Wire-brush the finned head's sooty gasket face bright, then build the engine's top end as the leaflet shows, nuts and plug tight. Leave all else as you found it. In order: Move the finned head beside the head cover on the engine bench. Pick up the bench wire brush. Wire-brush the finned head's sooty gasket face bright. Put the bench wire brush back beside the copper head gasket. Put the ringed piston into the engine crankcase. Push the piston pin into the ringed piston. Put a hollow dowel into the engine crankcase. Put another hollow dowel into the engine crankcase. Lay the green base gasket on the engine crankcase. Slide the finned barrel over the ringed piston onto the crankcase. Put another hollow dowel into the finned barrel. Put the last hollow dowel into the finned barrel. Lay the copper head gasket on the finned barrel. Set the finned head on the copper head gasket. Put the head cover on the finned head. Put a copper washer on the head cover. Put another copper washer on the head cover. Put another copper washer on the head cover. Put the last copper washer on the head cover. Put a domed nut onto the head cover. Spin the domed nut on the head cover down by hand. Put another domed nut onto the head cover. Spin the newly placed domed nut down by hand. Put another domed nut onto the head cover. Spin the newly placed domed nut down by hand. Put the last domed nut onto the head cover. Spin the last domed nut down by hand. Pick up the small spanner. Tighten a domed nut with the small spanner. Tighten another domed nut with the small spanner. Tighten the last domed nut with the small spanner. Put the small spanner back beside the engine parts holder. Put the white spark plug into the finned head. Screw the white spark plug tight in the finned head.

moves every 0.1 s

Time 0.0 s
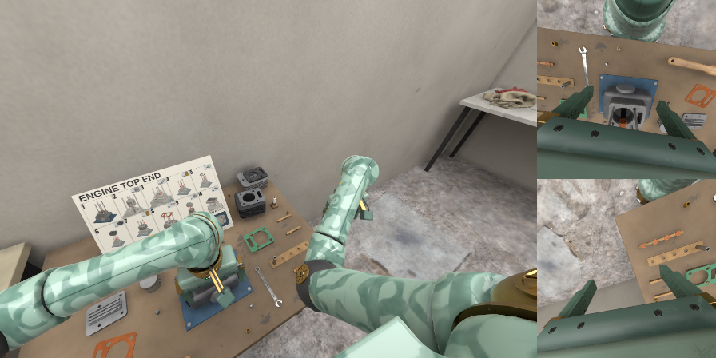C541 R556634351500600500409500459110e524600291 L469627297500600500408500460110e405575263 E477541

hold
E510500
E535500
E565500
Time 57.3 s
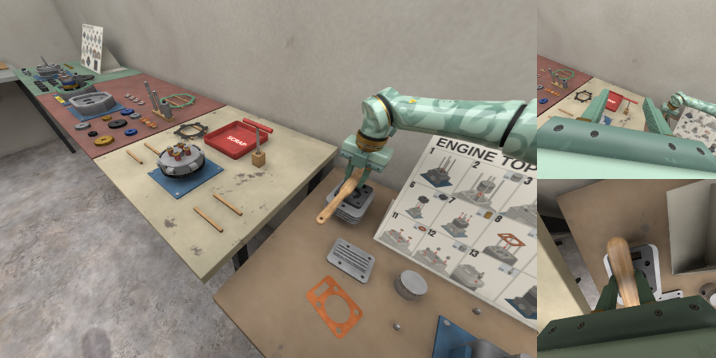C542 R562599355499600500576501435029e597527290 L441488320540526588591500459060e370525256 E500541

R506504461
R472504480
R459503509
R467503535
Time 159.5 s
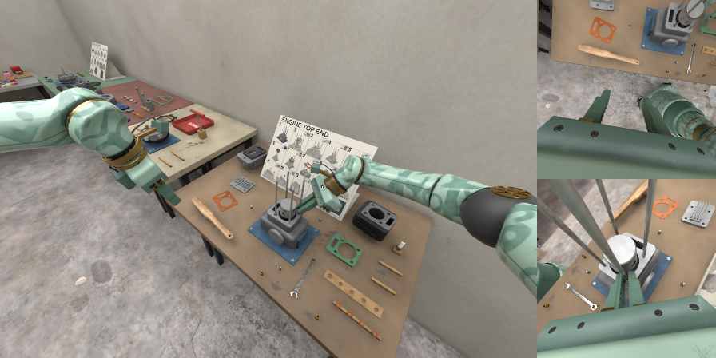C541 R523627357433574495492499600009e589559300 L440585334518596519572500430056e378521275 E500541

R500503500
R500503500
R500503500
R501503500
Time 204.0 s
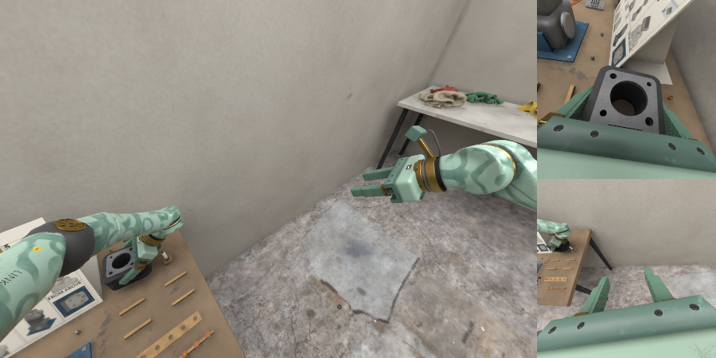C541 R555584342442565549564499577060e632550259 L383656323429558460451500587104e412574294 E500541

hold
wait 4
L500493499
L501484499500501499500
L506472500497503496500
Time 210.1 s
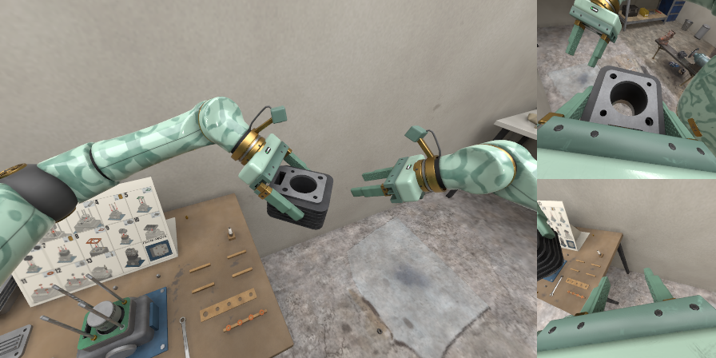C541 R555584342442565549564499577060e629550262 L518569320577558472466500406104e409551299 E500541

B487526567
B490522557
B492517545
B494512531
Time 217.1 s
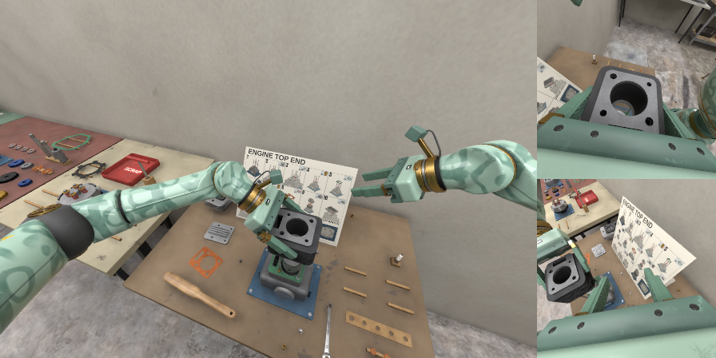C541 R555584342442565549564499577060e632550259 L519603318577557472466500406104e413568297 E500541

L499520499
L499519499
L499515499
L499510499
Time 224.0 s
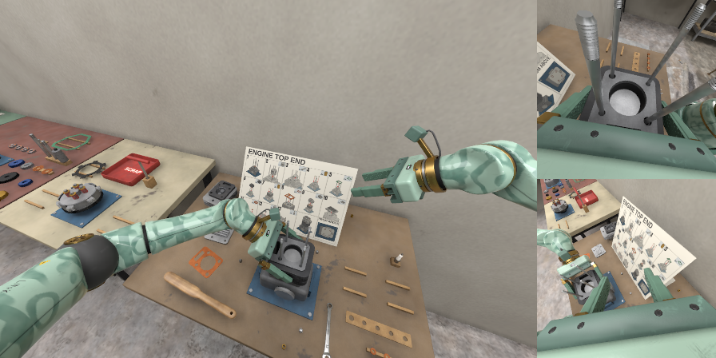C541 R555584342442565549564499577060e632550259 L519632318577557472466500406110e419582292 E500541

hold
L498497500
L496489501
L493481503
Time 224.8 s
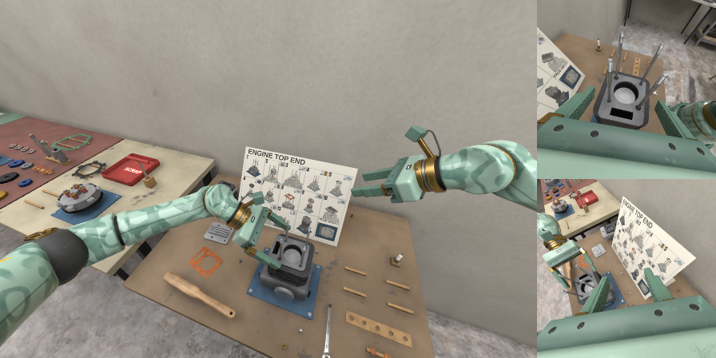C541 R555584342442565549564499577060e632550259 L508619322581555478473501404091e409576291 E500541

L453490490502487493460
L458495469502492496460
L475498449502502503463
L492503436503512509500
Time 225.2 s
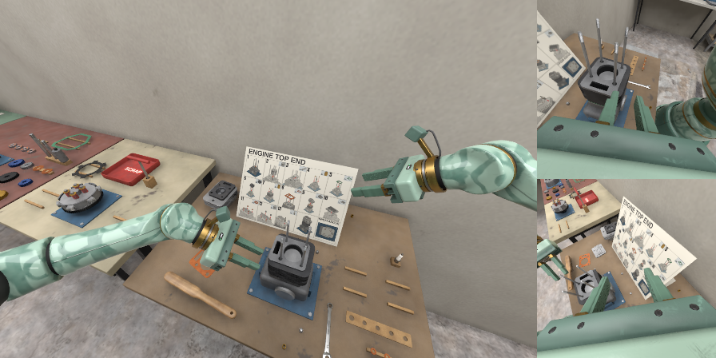C541 R555583342442565549564499577060e632550259 L494617307582555485479505402028e389575277 E500541

L505510433503517511500
L511520436502519512500
L516532444501519511500
L519543455501517510500
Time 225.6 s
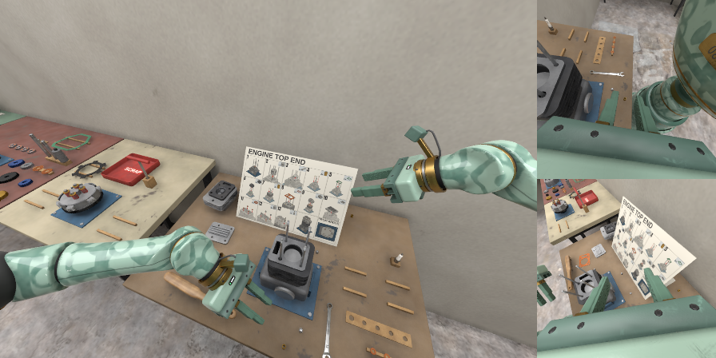C541 R555584342442565549564499577060e632550259 L498625285568566469456504410028e392575280 E500541

L520552468501513508500
L519555480501509506500
L517551490501505504500
L513543496502502503500
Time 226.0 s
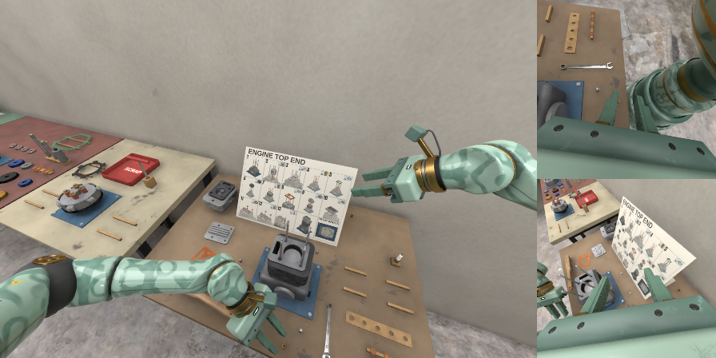C541 R555584342442565549564499577060e632550259 L506647275557572461444500417028e407585283 E500541

L510534500502501502500
L507526501
L505519501501500501500
L503513501
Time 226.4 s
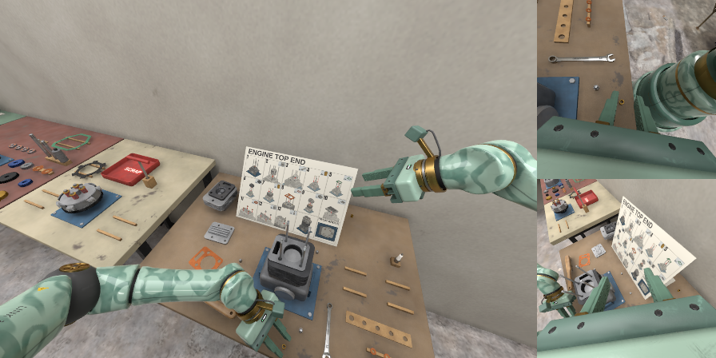C541 R555584342442565549564499577060e632550259 L510659275555574461443500418028e414590282 E500541

L502508501
L501504501
L501502501
hold
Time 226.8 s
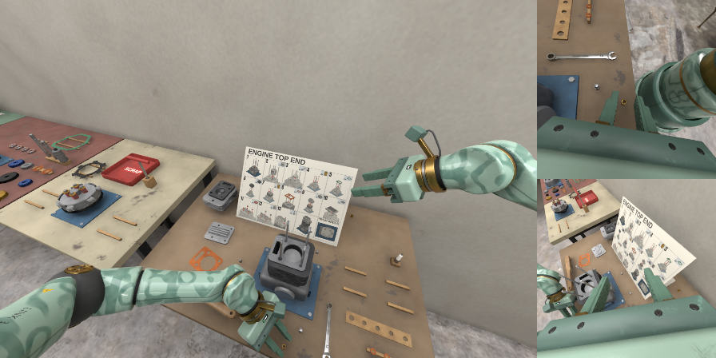C541 R555584342442565549564499577060e632550259 L511661276555574462443500418028e415591282 E500541

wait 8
L500500500
hold
hold
hold
L500501499
L500504499500500501500
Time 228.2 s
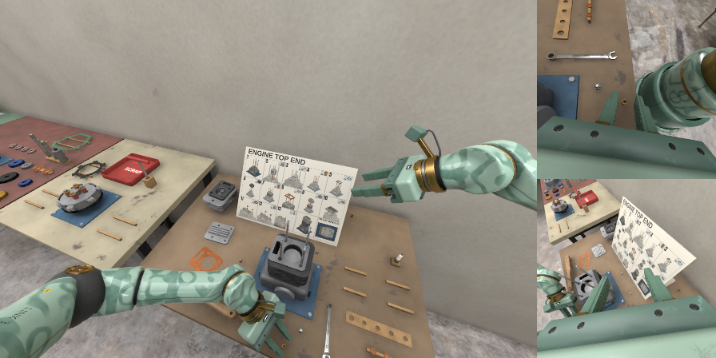C541 R555584342442565549564499577060e632550259 L511662276555574462443500418028e415591282 E500541

L500505500
L501505500
L501505500500499500500
L500505499
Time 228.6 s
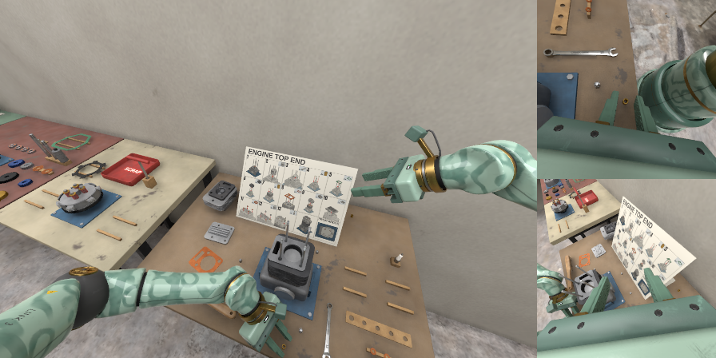C541 R555584342442565549564499577060e632550259 L511664276555575462444500417028e416592281 E500541

L500504499
L500504499
L500504500
L500504500
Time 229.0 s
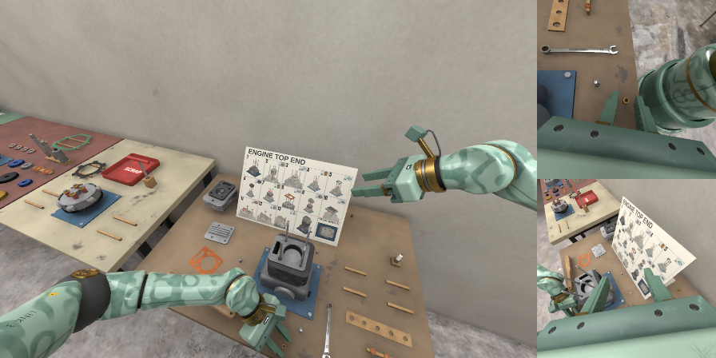C541 R555584342442565549564499577060e632550259 L511666276555575462444499417028e417593281 E500541

L500504500
L500503500
L500503500
L500503500
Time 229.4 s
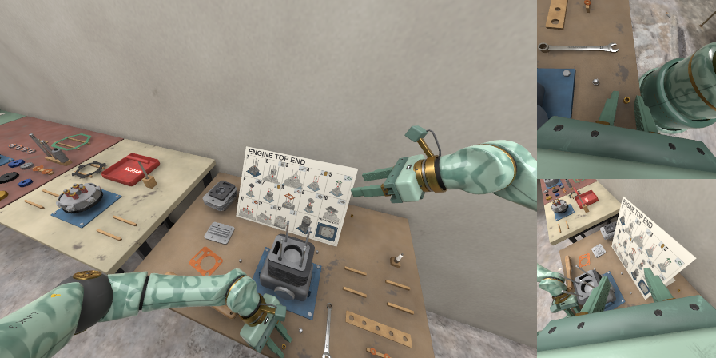C541 R555584342442565549564499577060e632550259 L511668276555575462444499417028e418594280 E500541

L500502499
L500500499
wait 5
L500498499
L500497499500500500472
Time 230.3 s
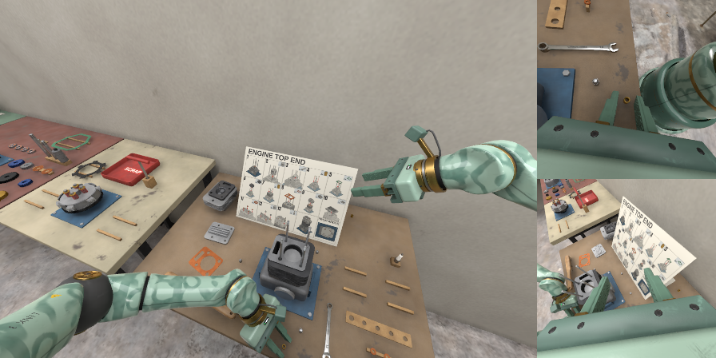C541 R555584342442565549564499577060e632550259 L511668276555575462444500417028e418594280 E500541

hold
L499499500
hold
hold
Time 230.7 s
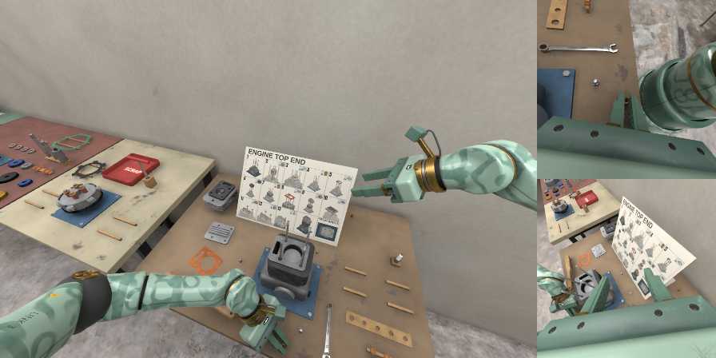C541 R555584342442565549564499577060e632550259 L511667276555575462444500417009e417594280 E500541

hold
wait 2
L500492500
L500483500
L500472501
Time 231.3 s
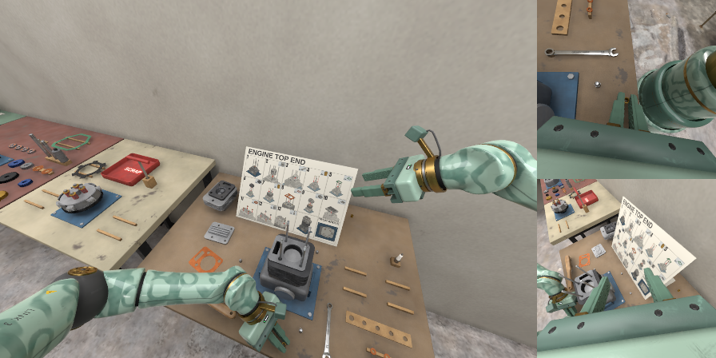C541 R555584342442565549564499577060e632550259 L511663276555575462444500417009e416592281 E500541

L500462502500500500500
L499449507500499500500
L499439510500498500500
L498435512500497500500
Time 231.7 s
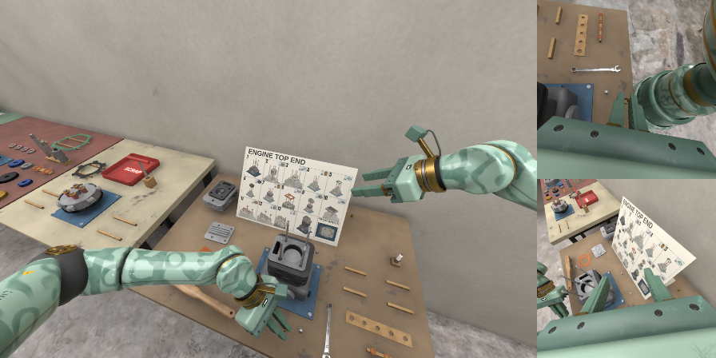C541 R555584342442565549564499577060e632550259 L510640279556575464446500416009e411583287 E500541

L499434514499497500500
L499433516499497500500
L499433518499497500500
L499434521500496499500
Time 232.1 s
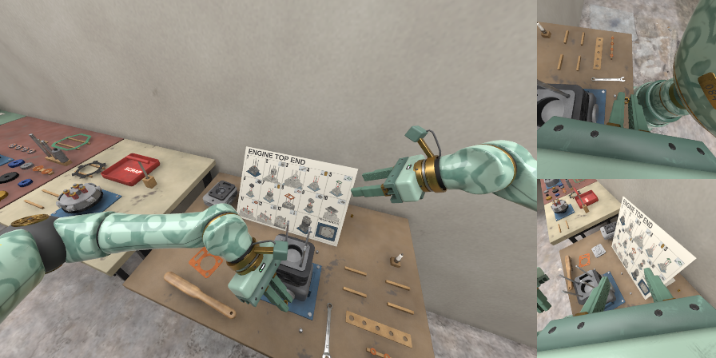C541 R555584342442565549564499577060e632550259 L509613287557575467450500413009e406570293 E500541

L499436524500495499500
L499437528500495500500
L499439531499495500500
L500439532499494499500
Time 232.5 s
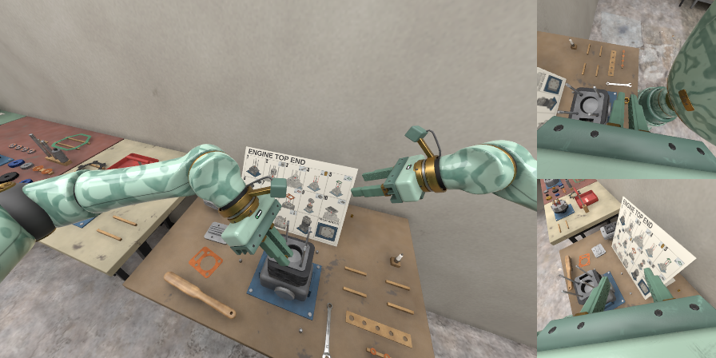C541 R555584342442565549564499577060e632550259 L508587299560575471457500410009e405556298 E500541

L500438531500494499500
L499437529500495499500
L499439527500495499500
L499448521500496499500
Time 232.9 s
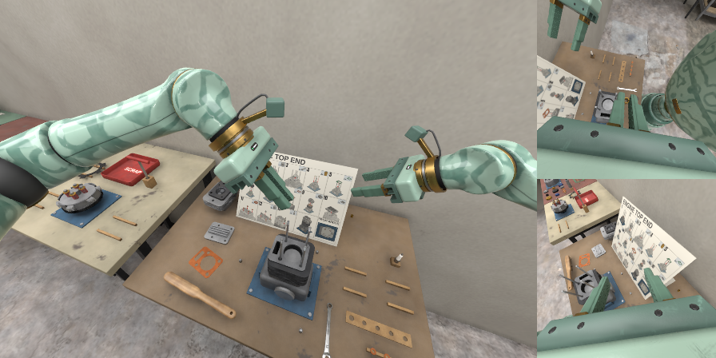C541 R555584342442565549564499577060e632550259 L508564310562574475463500407009e407542301 E500541

L500460515500497500500
L500475509500498500500
L500487504
L500495501
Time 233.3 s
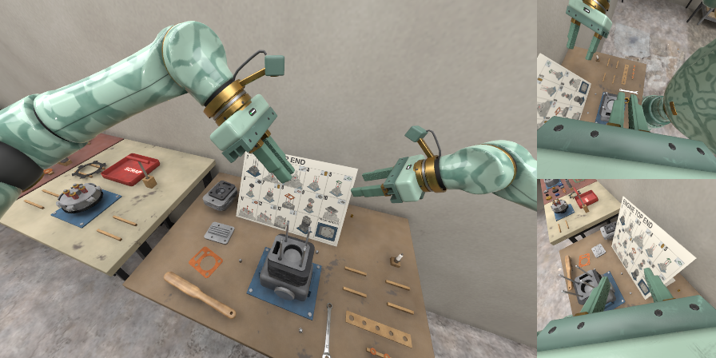C541 R555584342442565549564499577060e632550259 L508553315563574477466500406009e409535302 E500541

hold
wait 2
R500501499 L499502499
R500507500e500511501 L499507500e499509501
R500515500e500521501 L500515500e499516503
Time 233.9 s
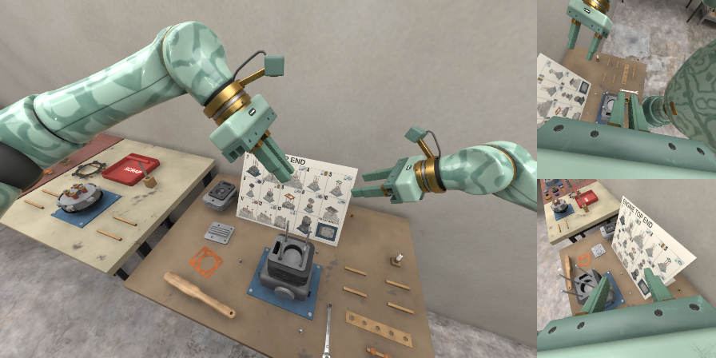C541 R555584342442565549564499577060e632551259 L508553315563574477466500406009e409536302 E500541

R500522500e500527502 L500522501e499522505
R500526500e500529501 L500526501e498526505
R500528500500500500500e500529501 L500527499e498527505
R500522500e501524502 L500522499e498523505
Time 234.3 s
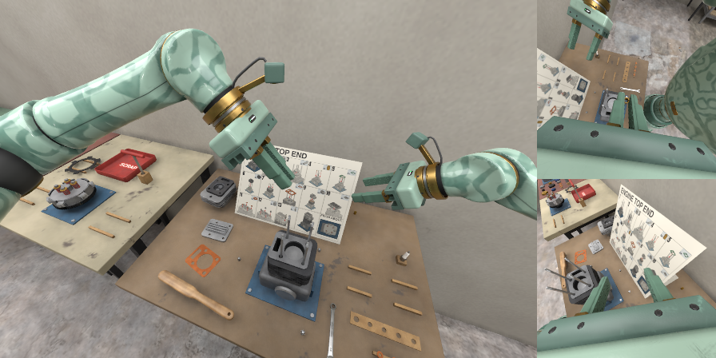C541 R555586339442566549564499577060e632554256 L508554312563574477466500406009e409537301 E500541

R500520499e501523502 L500520499e498522505
R500520499e501523502 L500521499499500500500e499523506
R500521500e501523502 L500521500e498523506
R500520500e501522502 L500520499e498523506
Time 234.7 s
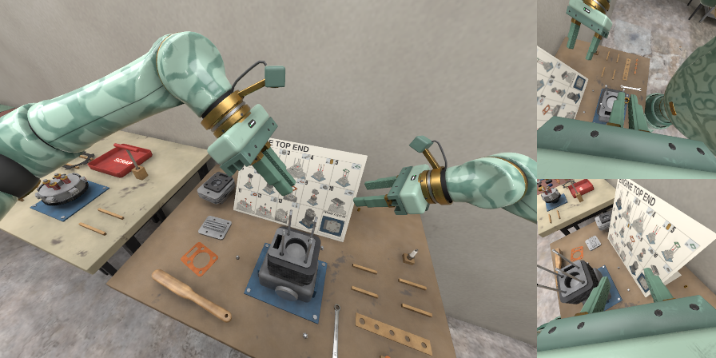C541 R555586336442565549564499577060e632554253 L508554309563574477466499406009e408537300 E500541

R500521499e501522501 L500520499e498523506
R500519499e502521501 L500518499e498521506
R500516498e502521502 L500516498501500500500e498520507
R499511498e502519502 L500512498e499517507
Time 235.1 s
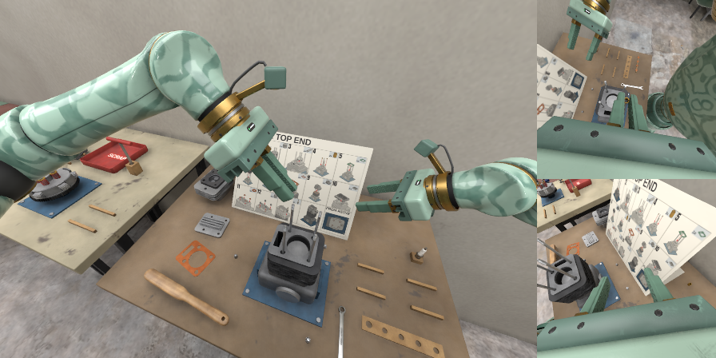C541 R555585332442566549564499577060e633554250 L508553305563574477466500406009e408537299 E500541

Re501512501
hold
hold
hold
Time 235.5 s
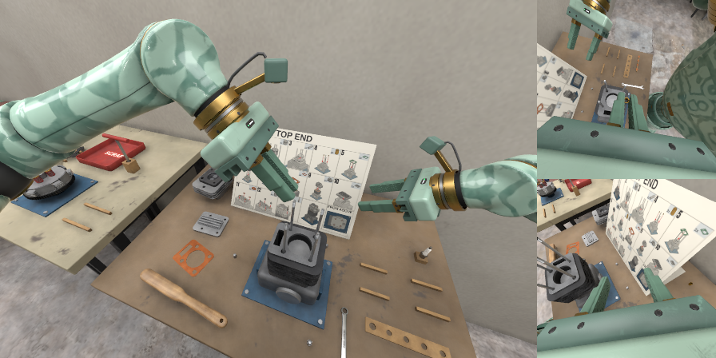C541 R555582330442565549564499577060e633554249 L508551303563574477466500406009e408536299 E500541

R500501500
L500501499
L499506499
L499514499
